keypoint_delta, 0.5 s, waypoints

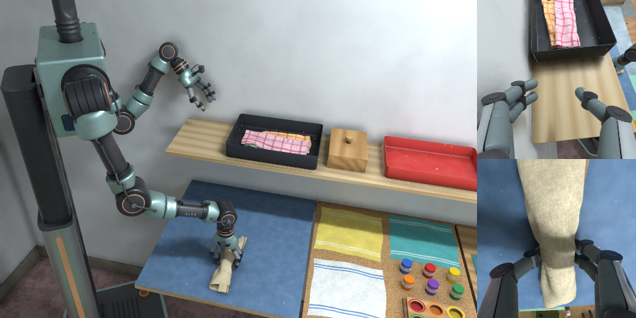R -18 1178 1057, 3 100 -1, 97 -3 -23, 32, tips 0 -24 145, 12 25 146, -12 24 146. L -107 747 1474, 59 79 -19, -37 5 -93, 58, tips 0 38 146, 12 -37 147, -12 -37 147. Base. Camera 1975, 1 56 83, 100 -2 0

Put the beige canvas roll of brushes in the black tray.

R501492498513499500485500507t500515495i500488497m500489497 L500500501499501495502500504t500500500i500500500m500501499 B500500500
